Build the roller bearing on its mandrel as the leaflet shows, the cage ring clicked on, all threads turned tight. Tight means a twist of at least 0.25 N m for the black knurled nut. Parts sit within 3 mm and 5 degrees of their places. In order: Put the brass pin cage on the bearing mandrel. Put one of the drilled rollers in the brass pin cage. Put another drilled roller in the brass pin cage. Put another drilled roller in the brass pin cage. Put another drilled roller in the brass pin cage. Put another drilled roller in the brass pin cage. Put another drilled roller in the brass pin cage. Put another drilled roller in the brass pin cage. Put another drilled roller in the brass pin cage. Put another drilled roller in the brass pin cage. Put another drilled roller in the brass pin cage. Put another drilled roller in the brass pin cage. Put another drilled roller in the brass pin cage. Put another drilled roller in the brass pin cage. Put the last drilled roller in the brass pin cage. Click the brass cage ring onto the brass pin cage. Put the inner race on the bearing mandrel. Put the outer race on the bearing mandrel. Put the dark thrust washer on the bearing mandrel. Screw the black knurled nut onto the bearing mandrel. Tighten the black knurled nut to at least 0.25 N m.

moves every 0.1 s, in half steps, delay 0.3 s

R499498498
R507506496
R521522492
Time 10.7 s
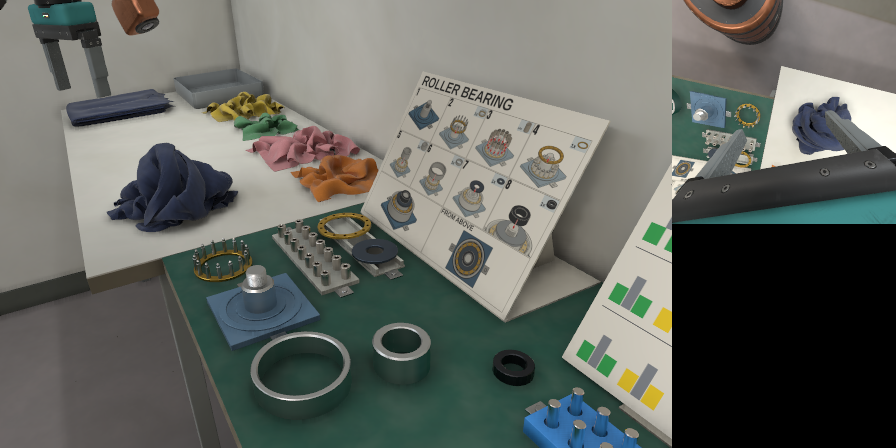C526 R399543466500600500421500561110

R542546486500498500500
R563570482
R581588479500496500500
R591598476
R595602475502496499500
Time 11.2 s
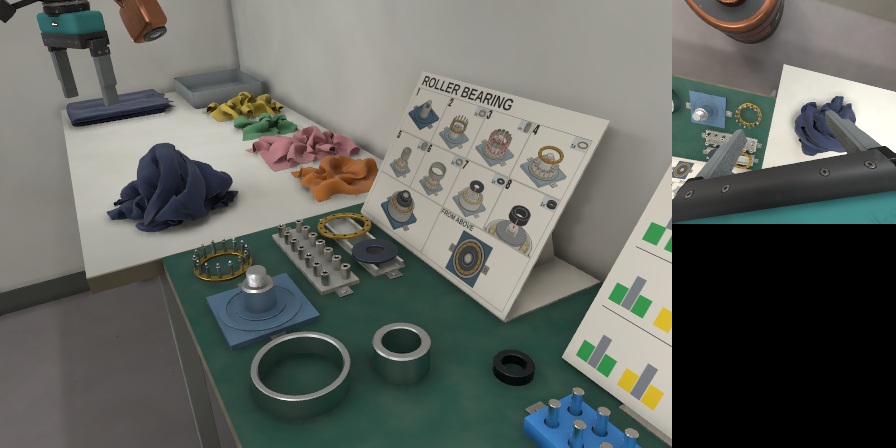C526 R403547465500600500420500561110

R594604473502496499500
R594606473
R597606474499496498500
R595608475499496498500
R591610476499496498500
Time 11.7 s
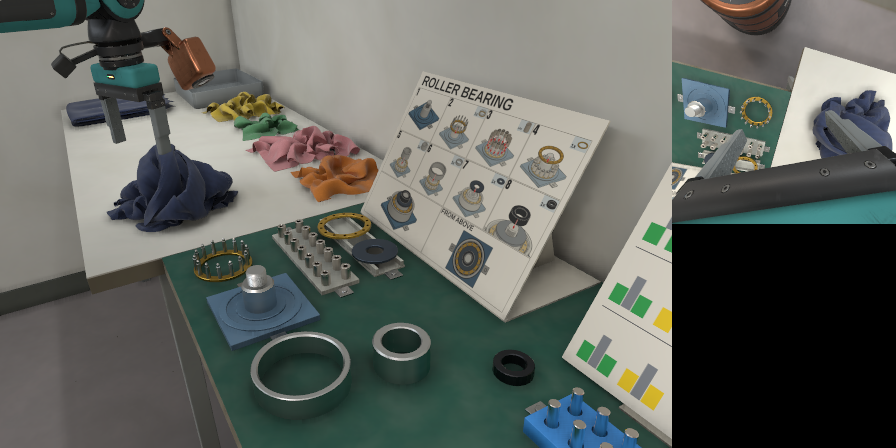C526 R419565461499600500419499559110

R583610476
R571608480499498498500
R554598485
R534582488
R519560493502498499500
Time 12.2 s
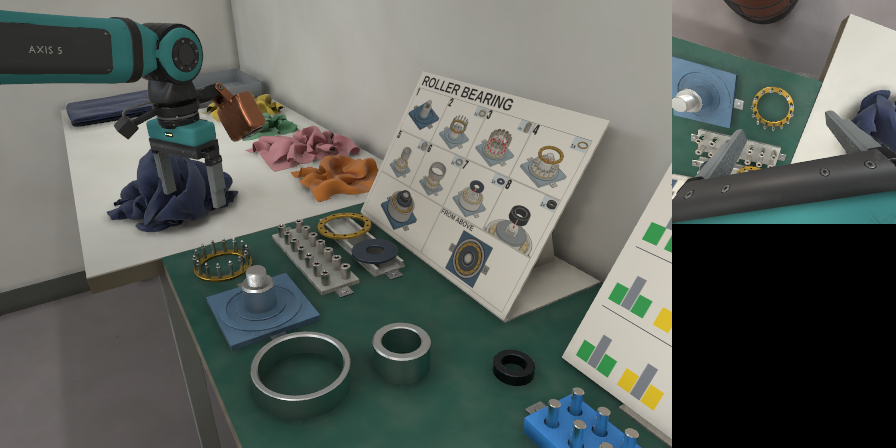C526 R437587456500600500418500557110

R507538496
R501518498
hold
hold
hold
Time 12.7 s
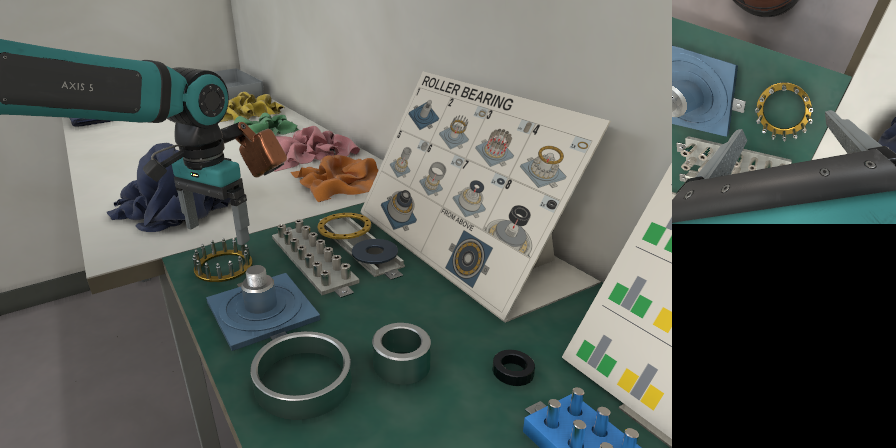C526 R445604454500600500417500556110

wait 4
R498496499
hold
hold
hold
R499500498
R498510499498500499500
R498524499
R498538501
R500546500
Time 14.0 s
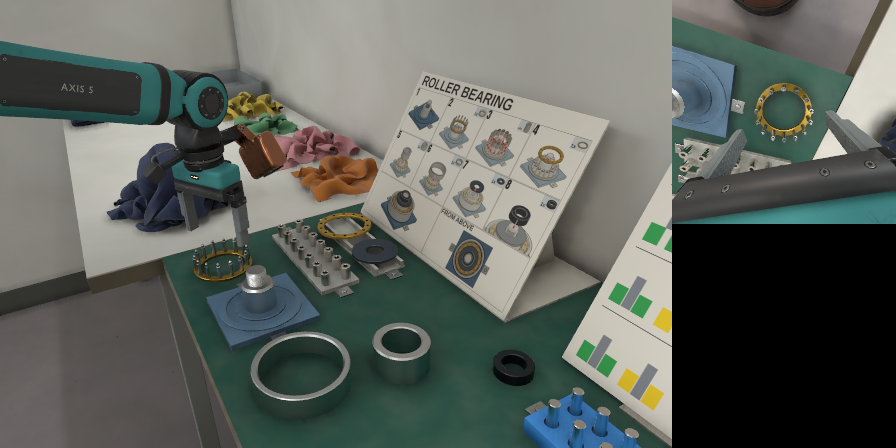C526 R445604454500600500417500556110

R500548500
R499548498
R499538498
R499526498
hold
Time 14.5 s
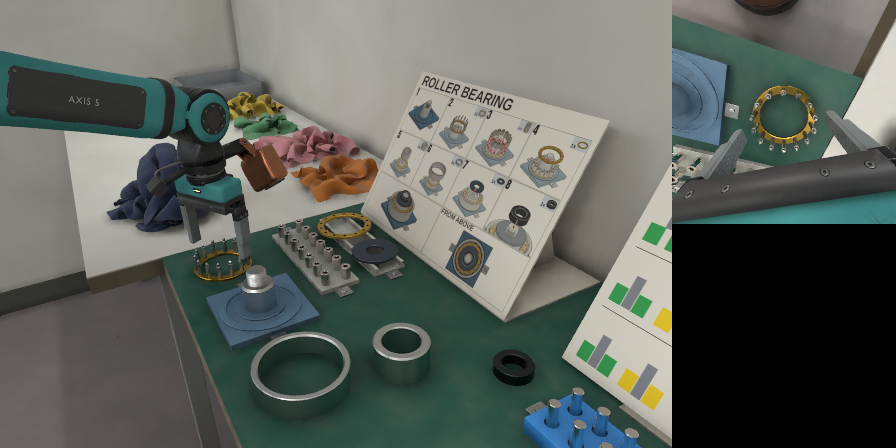C526 R445612454500600499417501556110

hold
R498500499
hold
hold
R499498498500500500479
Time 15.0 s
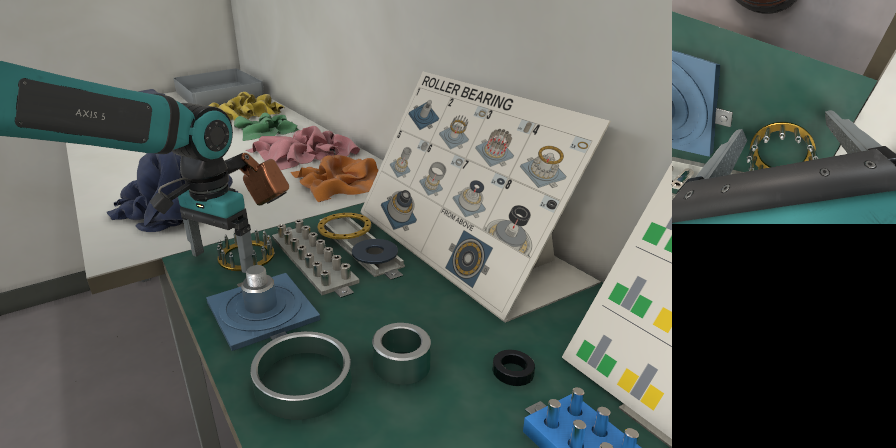C526 R445617454500600499417501556110

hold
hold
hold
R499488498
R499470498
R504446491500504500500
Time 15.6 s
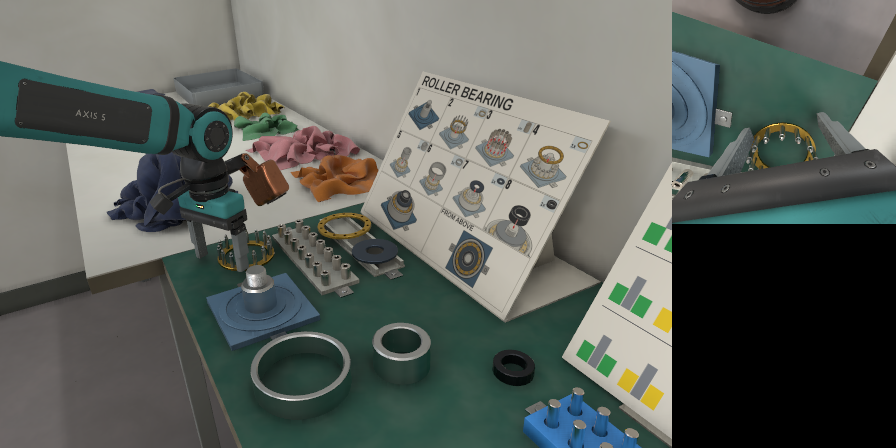C526 R445617454500600499417501556089

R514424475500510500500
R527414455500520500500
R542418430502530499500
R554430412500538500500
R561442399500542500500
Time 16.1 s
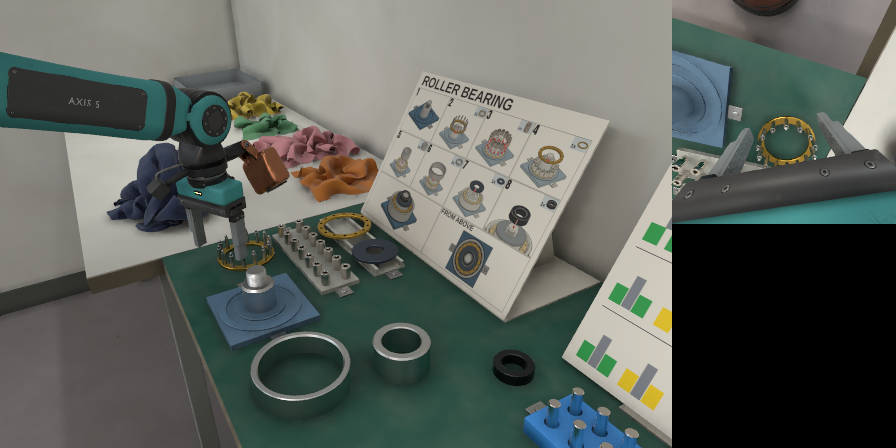C526 R446609452500600499419501558089

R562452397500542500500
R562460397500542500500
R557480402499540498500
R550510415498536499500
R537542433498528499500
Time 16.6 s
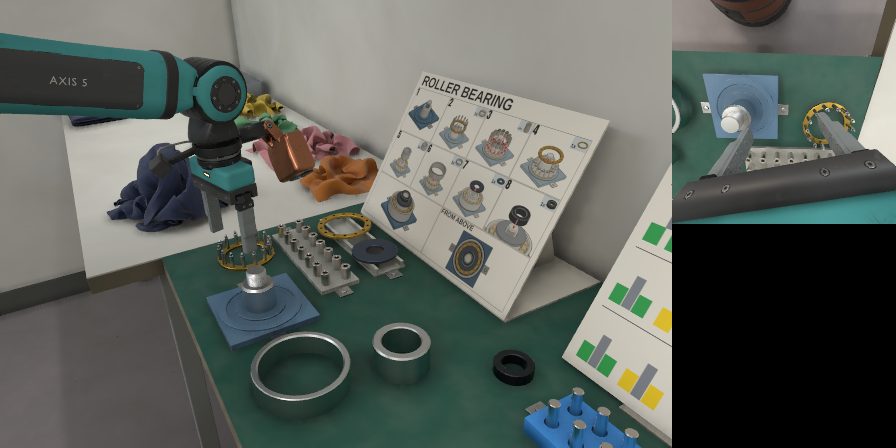C526 R457597435500600500436500577089

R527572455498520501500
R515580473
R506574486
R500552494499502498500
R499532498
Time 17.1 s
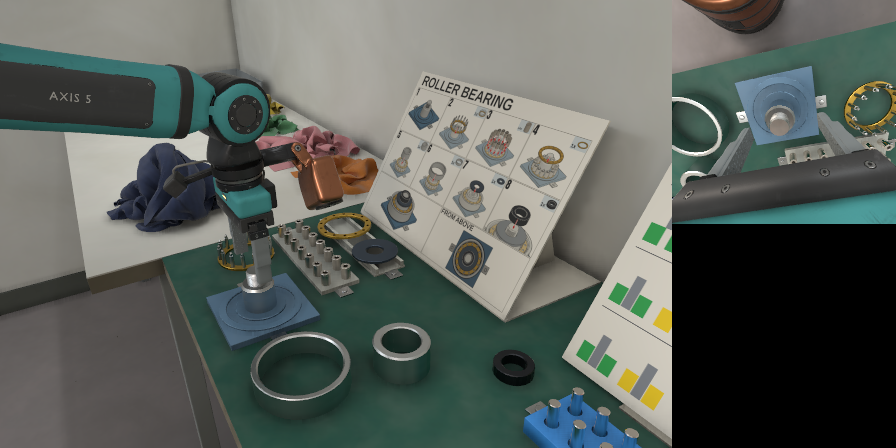C526 R465600421500600500453500588089

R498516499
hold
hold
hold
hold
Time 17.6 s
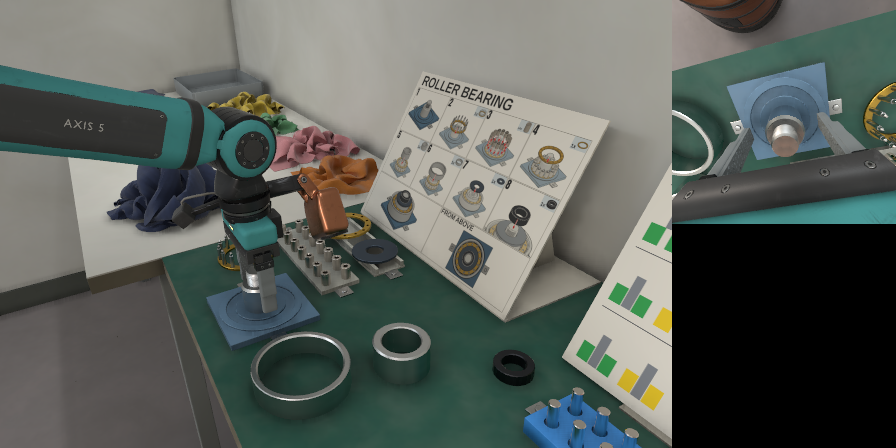C526 R466611419500600499455501590089

hold
R498478501
R496454507502500499521
R490426530502498499500
R483412555
R473422587500496500500
R464444612500494500500
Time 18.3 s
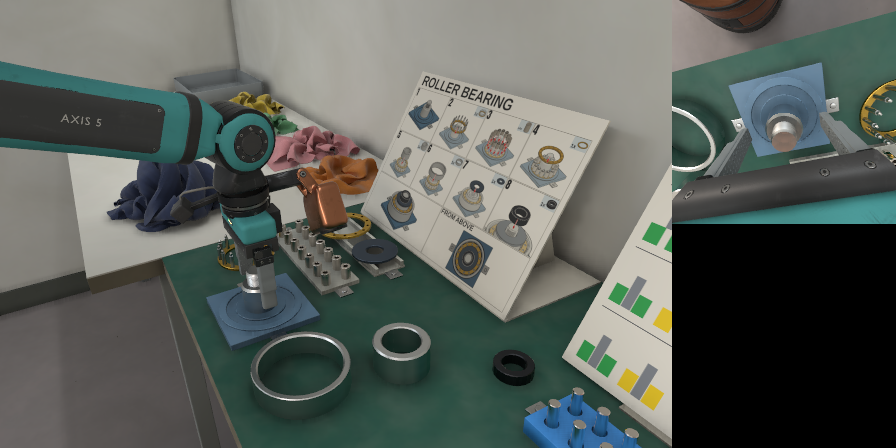C526 R466608420500600500455500590106

R459472632
R457494639501494502500
R458510637501494502500
R460524628
R467536601500496500500
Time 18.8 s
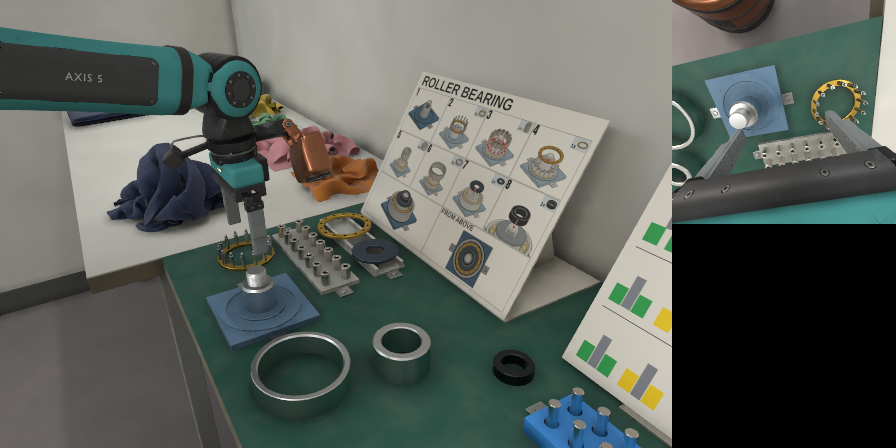C526 R460596439501600500453501588110

R476542569
R486536537502498499500
R494524516
hold
R500506500
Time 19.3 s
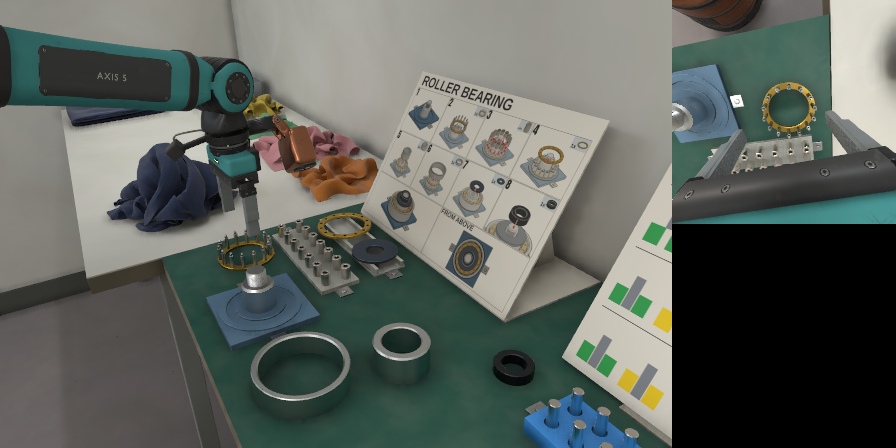C526 R454602461500600499450501587110

hold
hold
hold
hold
R498510499
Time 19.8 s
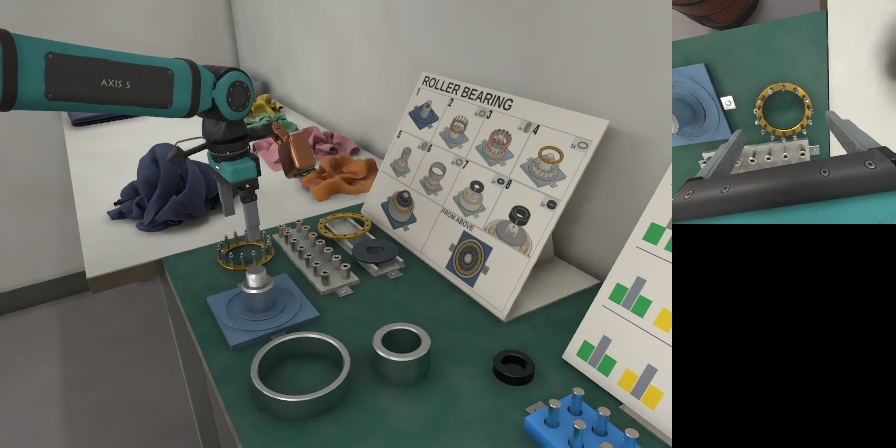C526 R454605462500600500450500586110

R498526499
R499540498
R499546498
R499548498
R499546498
R498538499
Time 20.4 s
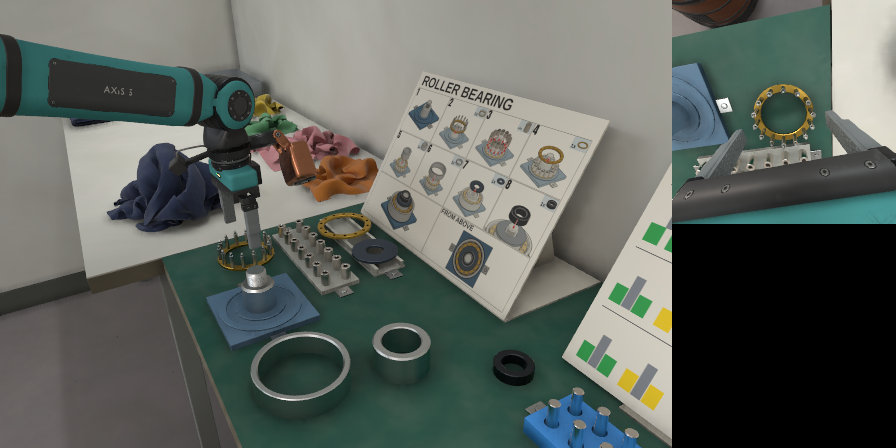C526 R454609462500600500450500586110

R499526498
hold
hold
hold
hold
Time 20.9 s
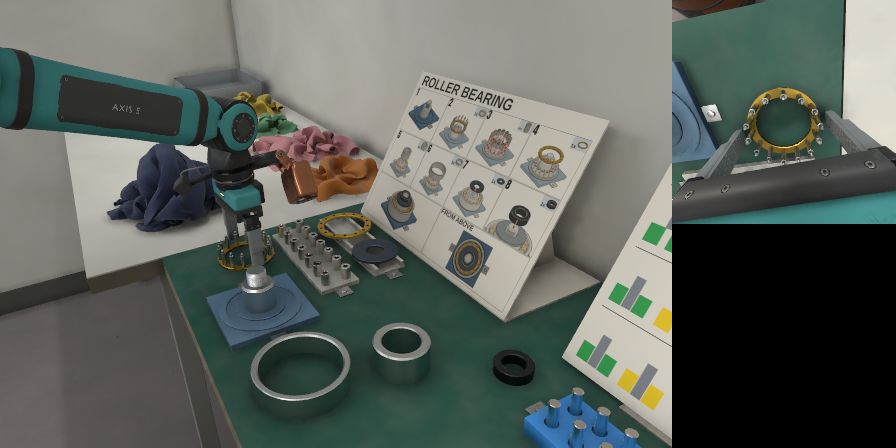C526 R454617462500600500450500586110

R498498499500500500479
hold
hold
hold
R500494500
R499478498
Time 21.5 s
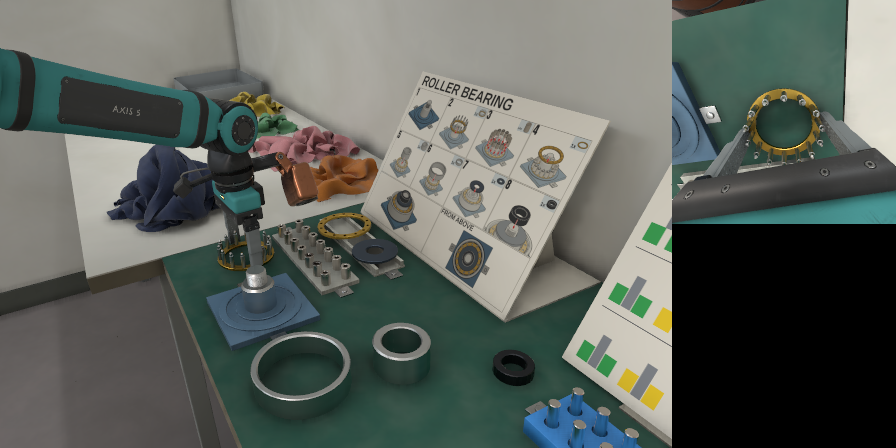C526 R454618462500600500450500586097

R501458496500500500490
R504430478
R511412457500502500500
R519410428
R527422405500504500500
R532436387500504500500
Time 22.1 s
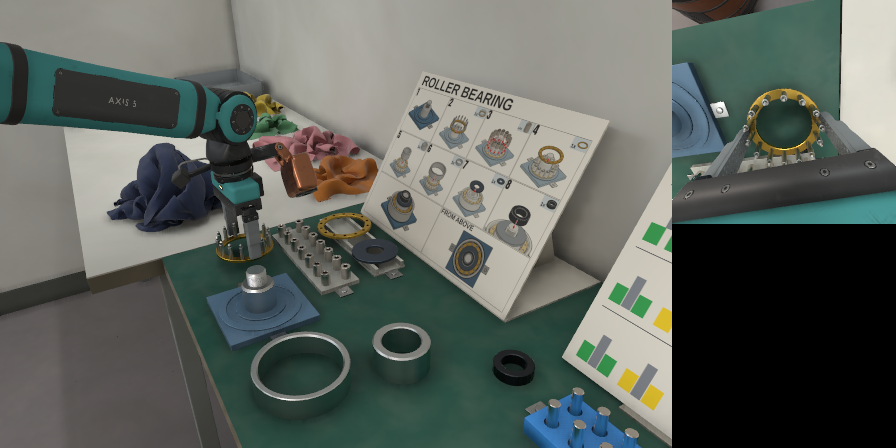C526 R454612461500600500450500586096

R534448380500506500500
R535454375500506500500
R534464378
R531488389498504501500
R525518405498504499500
